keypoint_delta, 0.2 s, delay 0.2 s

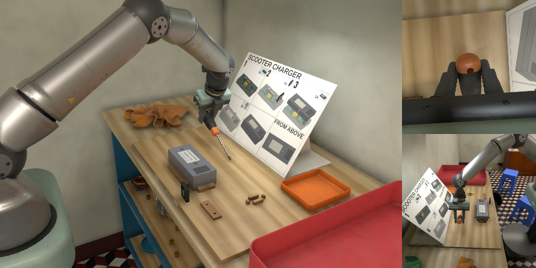R 22 487 1081, -18 92 36, 88 -1 47, 33. Camera 1391, 0 45 89, 100 -1 0

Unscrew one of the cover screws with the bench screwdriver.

R531475443473458558465459553
